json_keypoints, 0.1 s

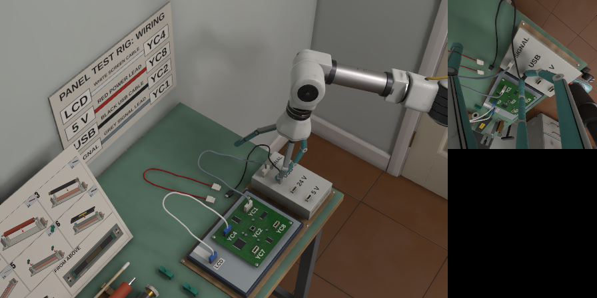R 615 -243 82, 8 19 -98, -99 12 -6, 91, tips 0 -132 182, 11 7 200, -11 4 200. Base. Camera 272 731 1437, 29 -56 -78, -89 -46 0
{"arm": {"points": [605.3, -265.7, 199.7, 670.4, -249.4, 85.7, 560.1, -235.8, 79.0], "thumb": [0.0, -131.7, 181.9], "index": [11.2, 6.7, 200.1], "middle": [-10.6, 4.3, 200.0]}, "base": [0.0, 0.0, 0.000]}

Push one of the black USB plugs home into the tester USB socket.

{"arm": {"points": [605.5, -265.2, 197.8, 663.1, -247.9, 83.4, 567.9, -236.1, 77.6], "thumb": [0.0, -131.0, 181.8], "index": [-3.7, 4.1, 195.6], "middle": [3.2, 2.9, 195.8]}}
